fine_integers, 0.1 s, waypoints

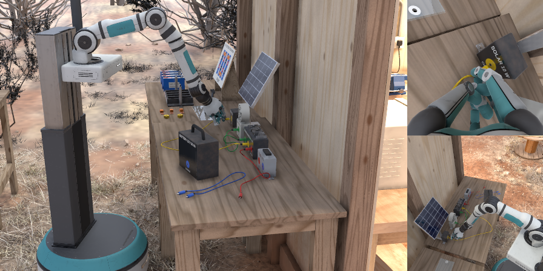R 697 235 46, 44 50 -75, 54 -81 -22, 29, tips 0 32 90, 5 -8 147, -1 9 147, -16 22 108, 18 6 106. Base. Camera 1046 -2422 897, -16 93 -33, 99 16 -1
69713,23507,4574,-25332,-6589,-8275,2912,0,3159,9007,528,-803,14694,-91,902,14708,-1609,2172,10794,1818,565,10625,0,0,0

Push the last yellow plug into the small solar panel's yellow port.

69992,23588,4639,-25370,-6386,-8489,1413,0,2787,10069,212,-223,14461,-9,306,14465,-1611,2179,10792,2336,791,9119,-5,2,0
